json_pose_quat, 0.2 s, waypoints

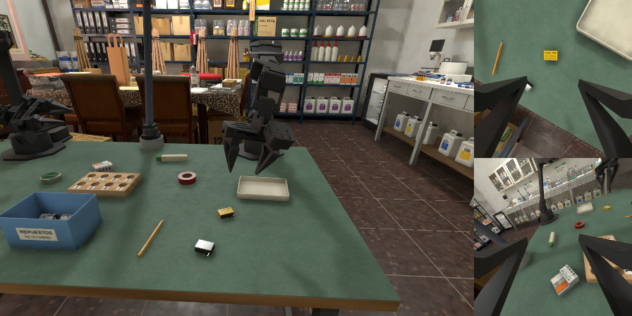R 281 -163 201, -21 96 -17, 94 15 -31, 66. L 525 377 141, 0 -24 -97, -29 93 -23, 66. Camera 1029 337 389, -92 4 -40, 4 100 1
{"right": {"position": [0.281, -0.163, 0.201], "rotation": [0.558, -0.569, -0.514, -0.318], "gripper": 0.066}, "left": {"position": [0.525, 0.377, 0.141], "rotation": [0.016, 0.148, -0.981, 0.121], "gripper": 0.066}}

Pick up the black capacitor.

{"left": {"position": [0.550, 0.353, 0.137], "rotation": [-0.004, 0.053, -0.995, 0.087]}}
